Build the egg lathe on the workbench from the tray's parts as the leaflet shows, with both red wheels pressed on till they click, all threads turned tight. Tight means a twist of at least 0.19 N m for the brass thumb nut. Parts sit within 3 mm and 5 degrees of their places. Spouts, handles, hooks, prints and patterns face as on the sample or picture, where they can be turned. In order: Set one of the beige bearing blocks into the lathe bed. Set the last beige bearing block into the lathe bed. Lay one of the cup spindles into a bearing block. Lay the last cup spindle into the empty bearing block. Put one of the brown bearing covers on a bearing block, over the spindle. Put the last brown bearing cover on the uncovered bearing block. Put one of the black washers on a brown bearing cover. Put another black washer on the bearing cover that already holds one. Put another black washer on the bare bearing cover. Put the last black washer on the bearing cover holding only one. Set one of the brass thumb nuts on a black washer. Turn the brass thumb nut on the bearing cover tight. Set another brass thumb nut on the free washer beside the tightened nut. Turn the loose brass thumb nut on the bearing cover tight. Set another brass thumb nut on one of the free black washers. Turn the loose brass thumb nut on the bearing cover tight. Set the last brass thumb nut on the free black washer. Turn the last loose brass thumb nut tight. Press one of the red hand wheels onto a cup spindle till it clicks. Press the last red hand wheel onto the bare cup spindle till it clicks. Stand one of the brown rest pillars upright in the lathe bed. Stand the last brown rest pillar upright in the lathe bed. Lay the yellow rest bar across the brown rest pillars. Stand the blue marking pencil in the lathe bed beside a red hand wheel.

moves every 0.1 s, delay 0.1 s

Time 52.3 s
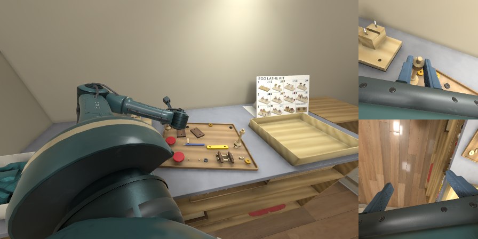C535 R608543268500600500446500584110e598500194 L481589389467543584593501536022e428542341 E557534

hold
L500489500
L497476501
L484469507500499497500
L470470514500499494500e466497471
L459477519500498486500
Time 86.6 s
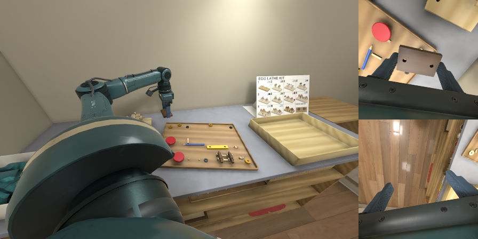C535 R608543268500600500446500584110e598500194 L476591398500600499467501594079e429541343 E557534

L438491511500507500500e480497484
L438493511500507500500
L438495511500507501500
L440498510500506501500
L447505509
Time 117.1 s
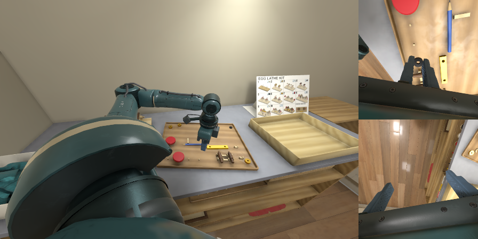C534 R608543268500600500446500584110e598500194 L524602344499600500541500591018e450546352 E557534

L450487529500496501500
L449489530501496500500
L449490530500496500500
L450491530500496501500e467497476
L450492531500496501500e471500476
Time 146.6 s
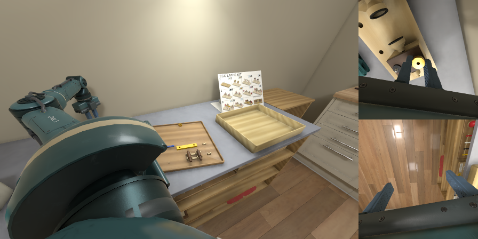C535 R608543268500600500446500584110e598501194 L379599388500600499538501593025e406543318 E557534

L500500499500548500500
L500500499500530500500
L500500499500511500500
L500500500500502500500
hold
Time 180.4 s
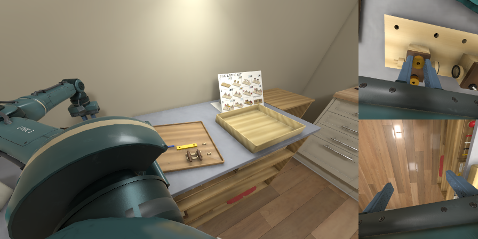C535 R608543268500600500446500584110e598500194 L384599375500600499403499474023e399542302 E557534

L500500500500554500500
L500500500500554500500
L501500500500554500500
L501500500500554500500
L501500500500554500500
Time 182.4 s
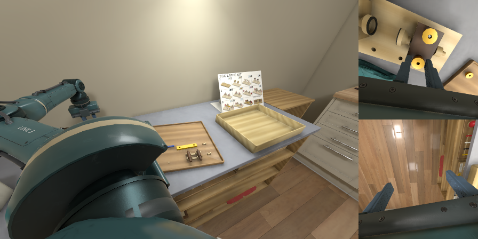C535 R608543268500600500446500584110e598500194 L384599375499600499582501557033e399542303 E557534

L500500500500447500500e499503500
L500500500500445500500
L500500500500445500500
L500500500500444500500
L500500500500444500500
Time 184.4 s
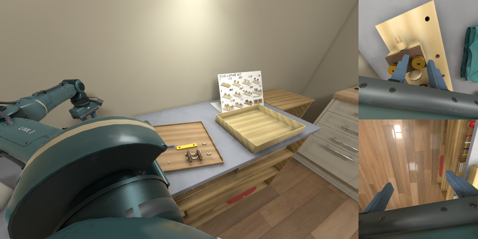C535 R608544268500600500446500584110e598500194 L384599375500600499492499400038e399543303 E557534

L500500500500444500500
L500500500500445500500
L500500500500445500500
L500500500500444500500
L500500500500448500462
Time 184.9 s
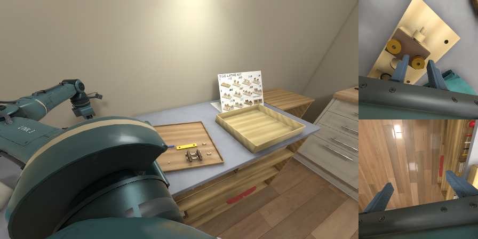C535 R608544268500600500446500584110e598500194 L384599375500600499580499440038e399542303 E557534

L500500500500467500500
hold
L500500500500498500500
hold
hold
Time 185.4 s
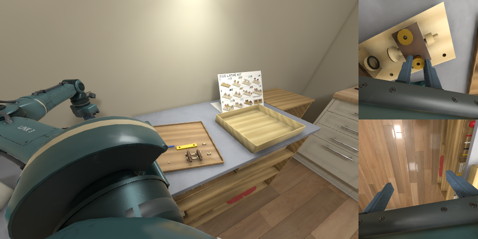C535 R608544268500600500446500584110e598500194 L384599375500600499597500477024e399542303 E557534

L500500500500503501500
L500500500500518501500
L500500500500535500500
L500500500500547500500
L500500500500552500500
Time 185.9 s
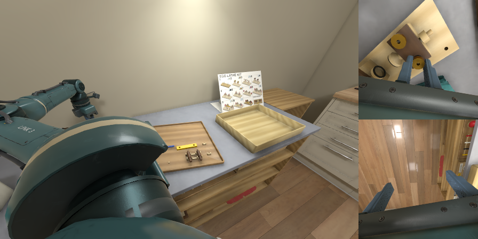C535 R608544268500600500446500584110e598500194 L384599375500600499584500445023e399542303 E557534

L500500500500555500500
L500500500500555500500
L500500500500555500500
L500500500500556500500
L500500500500555500500
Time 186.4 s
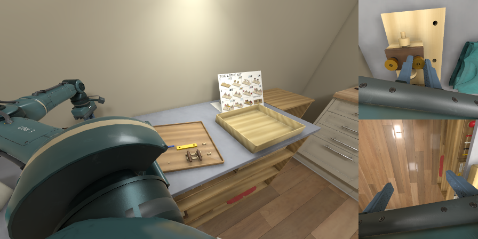C535 R608544268500600500446500584110e598500194 L384599375500600499499499400023e399542303 E557534

L500500500500555500500
L500500500500555500500
L500500500500556500500
L500500500500555500500
L500500500500555500500
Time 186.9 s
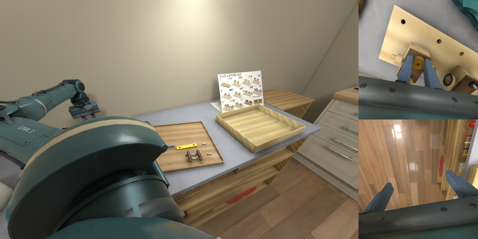C535 R608544268500600500446500584110e598500194 L384599375500600499414499449023e399542303 E557534

L500500501500555500500
L500500501500555500500
L500500501500556500500
L500500501500556500500
L500500500500555500500
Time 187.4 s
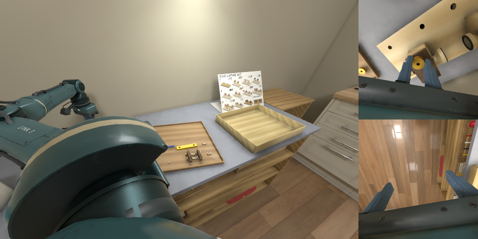C534 R608544268500600500446500584110e598500194 L384599375500600499411500546023e399542303 E557534

L500500500500555500500
L500500500500555500500
L501500500500556500500
L501500500500556500500
L501500500500556500500
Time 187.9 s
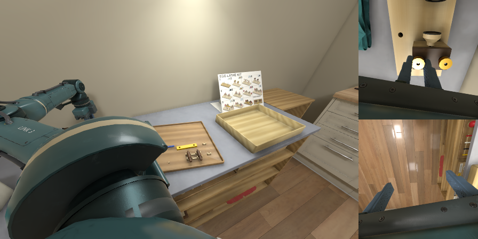C535 R608544268500600500446500584110e598500194 L384599375499600499491501600023e399542303 E557534

L501500500500556500500
L501500500500556500500e499503500
L501500500500555500500
L501500500500551500500
L500500500500533500500
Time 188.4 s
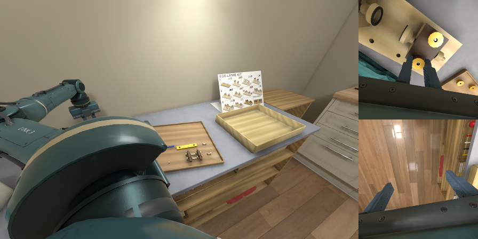C535 R608543268500600500446500584110e598500194 L384599375499600499580501560023e399543302 E557534

hold
L500500500500502500500
hold
L500500500500497500515
L501500500500482499500
L501500500499466499500
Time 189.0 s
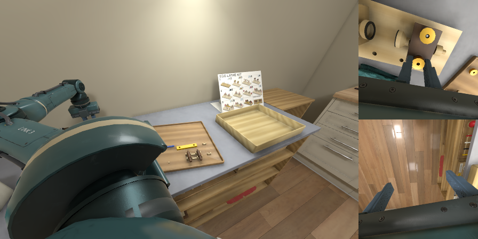C535 R608543268500600500446500584110e598500194 L384599375499600499589501545025e399543302 E557534

L500500500499454500500
L499500499500448501500
L500500499500445501500
L500500500500444500500
L500500501500445500500
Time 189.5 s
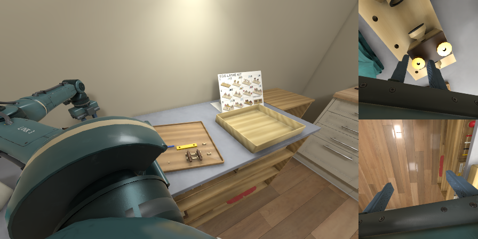C534 R608543268500600500446500584110e598500194 L384599375500600499528501596038e399542303 E557534

L499500500500445500500
L500500500500445500500e499503499
L500500500500445500500
L500500500500444500500
L500500500500444500500
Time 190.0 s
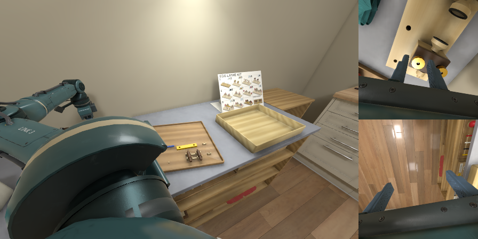C535 R608543268500600500446500584110e598500194 L384599375500600499434501575038e399543303 E557534

L500500500500445500500
L500500500500445500500
L500500500500445500500
L500500500500445500500
L500500500500444500500
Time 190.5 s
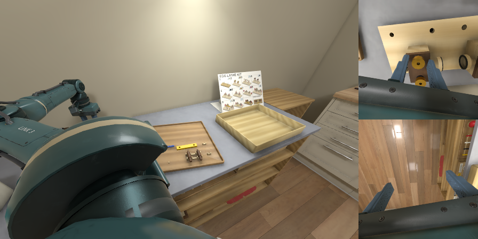C535 R608543268500600500446500584110e598500194 L384599375500600499401499483038e399542303 E557534

L500500500500444500500
L500500500500445500500
L500500500500445500500
L500500500500444500500
L500500500500445500500e499504499
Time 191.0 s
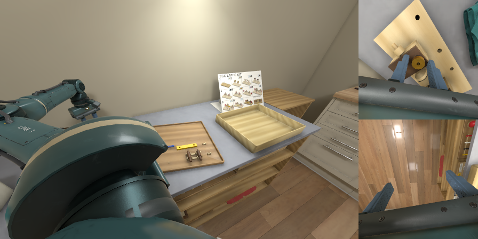C535 R608543268500600500446500584110e598500194 L384599375500600499463499407038e399542303 E557534

L500500500500445500500
L500500500500445500500
L500500500500444500500
L500500500500444500500
L500500500500444500500
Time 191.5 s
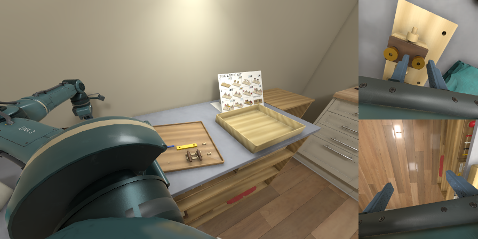C535 R608543268500600500446500584110e598500194 L384599375500600499559499419038e399543303 E557534

L500500500500449500462
L500500500500467500500
hold
hold
hold
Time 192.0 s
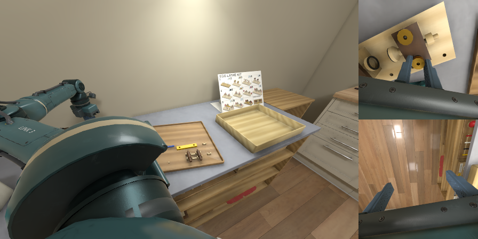C535 R608543268500600500446500584110e598500194 L384599375500600499597500477024e399542303 E557534

hold
L500500500500503500500
L500500500500517500500
L500500500500534500500
L500500500500547500500
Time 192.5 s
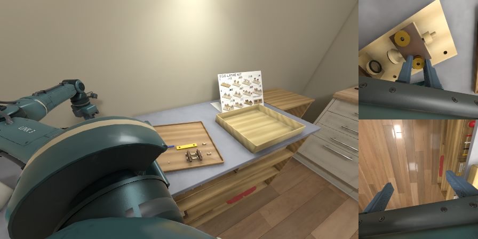C535 R608543268500600500446500584110e598500194 L384599375500600499592499460023e399542303 E557534

L500500500500553500500
L500500500500555500500
L500500500500555500500
L500500500500555500500
L500500500500555500500
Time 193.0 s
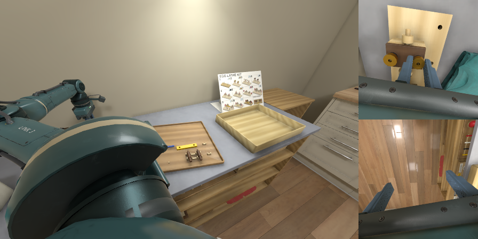C535 R608543268500600500446500584110e598500194 L384599375500600499519499402023e399542303 E557534

L500500500500555500500
L500500500500556500500
L500500500500556500500
L500500500500556500500
L500500500500555500500
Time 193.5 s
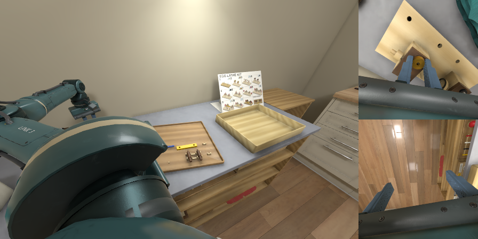C535 R608543268500600500446500584110e598500194 L384599375499600499427499432023e399542303 E557534

L500500500500555500500
L500500500500556500500
L500500500500556500500
L500500500500555500500
L500500500500555500500
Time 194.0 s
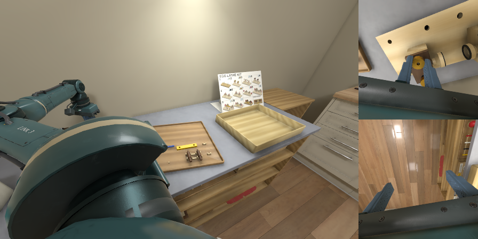C535 R608543268500600500446500584110e598500194 L384599375499600499404500527023e399542302 E557534

L500500500500555500500
L500500500499555500500
L500500500499556500500
L500500500500555500500
L500500500500555500500
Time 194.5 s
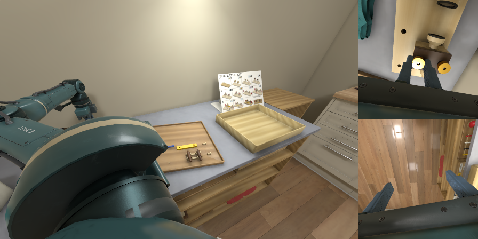C535 R608543268500600500446500584110e598500194 L384600375499600499472501596023e399542303 E557534

L500500500500555500500
L501500500500555500500
L500500500500556500500
L500500500500556500500
L500500500500552500500
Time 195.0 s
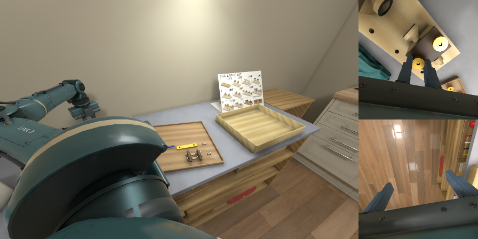C535 R608543268500600500446500584110e598500194 L384600375500600499567501575023e399542302 E557534

L500500500500533500500
hold
hold
hold
L500500500499483500515
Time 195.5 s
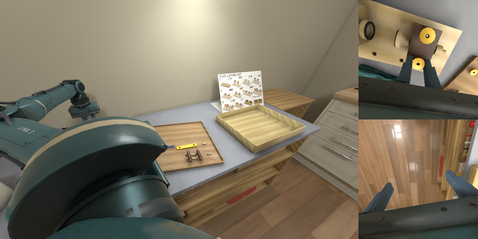C535 R608543268500600500446500584110e598500194 L384600375500600499590501543023e399543302 E557534

L500500500499464500500e500502501
L500500500500452500500
L500500500500447500500
L500500500500445500500
L500500500500445500500
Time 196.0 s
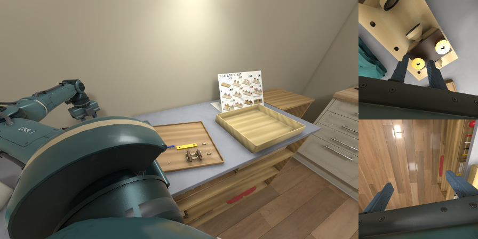C534 R608543268500600500446500584110e598500194 L384599375500600499538501593038e399543303 E557534

L500500500500445500500
L500500500500445500500
L500500500500444500500
L500500500500444500500
L500500500500445500500
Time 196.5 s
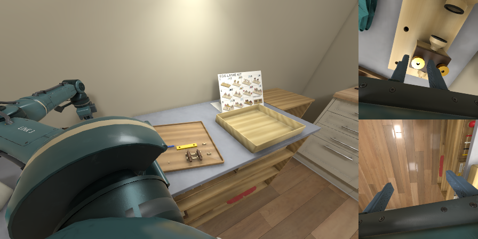C535 R608543268500600500446500584110e598500194 L384599375500600499441501581038e399542303 E557534

L500500500500445500500e499502500
L500500500500445500500
L500500500500445500500
L500500500500445500500
L500500500500445500500
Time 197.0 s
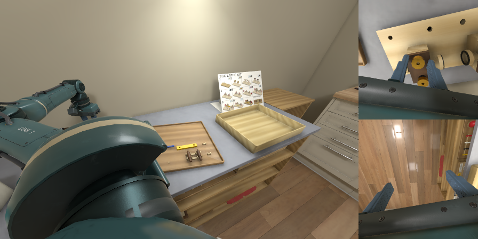C535 R608543268500600500446500584110e598500194 L384600375499600499400499493038e399543303 E557534

L500500500500445500500
L500500500500449500462
L500500500500467500500
L500500500500487500500
hold
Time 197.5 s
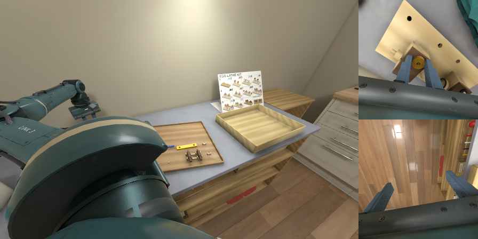C535 R608543268500600500446500584110e598500194 L384600375499600499435499424026e399542303 E557534

hold
hold
L500500500500503500500
L500500500500518500500
L500500500500536500500
L500500500500548500500
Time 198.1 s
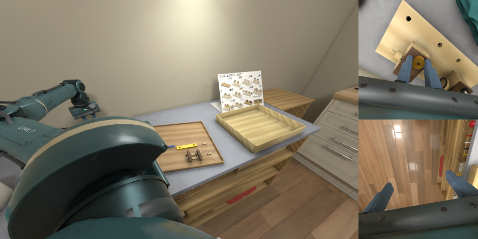C535 R608543268500600500446500584110e598500194 L384600375499600499428499431025e399542303 E557534

L500500500500553500500
L500500500500556500500
L500500500500555500500
L500500500500546500500
L500500500500536500500
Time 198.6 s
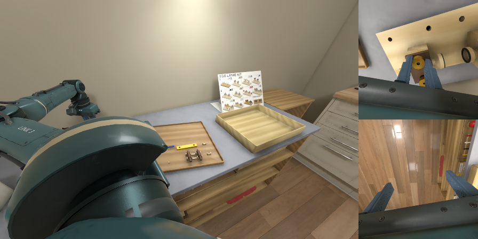C535 R608543268500600500446500584110e598500194 L384600375499600499402499519025e399542302 E557534

L500500500500531500500
L500500500500529500500
L500500500499529500500
L500500500499530500500
L500500500500530500500
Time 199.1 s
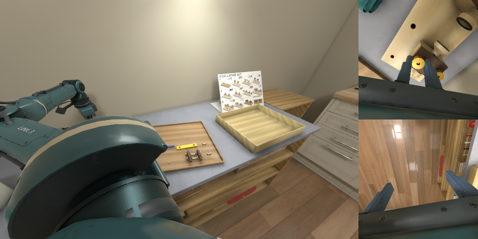C535 R608543268500600500446500584110e598500194 L384600375499600499430500571025e399542303 E557534

L500500500500529500500
L500500500500529500500
L500500500500530500500
L500500500500530500500
L500500500500529500500
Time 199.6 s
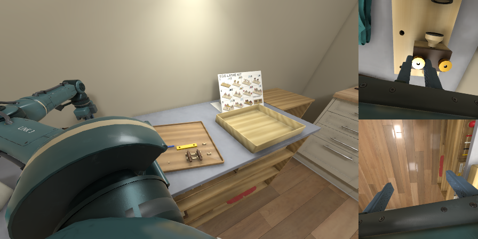C535 R608543268500600500446500584110e598500194 L384600375499600499477501597025e399542302 E557534

L500500500500529500500
L500500500500530500500
L500500500500530500500
L500500500500529500500
L500500500500521500500
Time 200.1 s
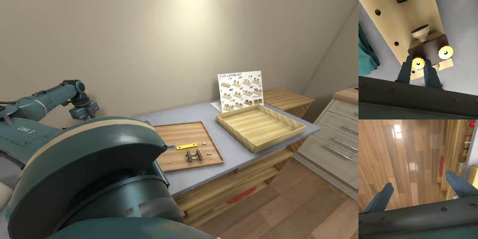C535 R608543268500600500446500584110e598500194 L384600375499600499531501595024e399542302 E557534

L500500500500515500500
L500500500500500500500
hold
hold
hold
